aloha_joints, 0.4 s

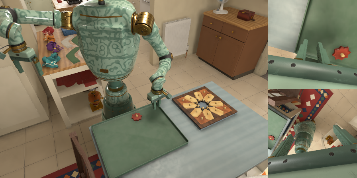R joints 117 50 -106 105 -109 108 -161, 424 -249 1201, 1 0 -100, 0 -100 0, 110. L joints -26 23 11 127 67 -123 -85, 198 356 867, 0 1 -100, 74 -68 0, 26. Torso joints 436. Base. Camera 998 463 1670, -74 -23 -63, -26 96 -5
[-0.462, 0.393, 0.197, 2.212, 1.177, -2.143, -1.487, 0.23, 2.047, 0.869, -1.854, 1.841, -1.901, 1.883, -2.815, 1.00, 0.436, 0.000, 0.000, 0.000]

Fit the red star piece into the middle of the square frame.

[-0.222, 0.228, -0.060, 2.146, 1.097, -2.371, -1.209, 0.23, 2.044, 0.870, -1.854, 1.841, -1.901, 1.880, -2.814, 1.00, 0.437, 0.000, 0.000, 0.000]
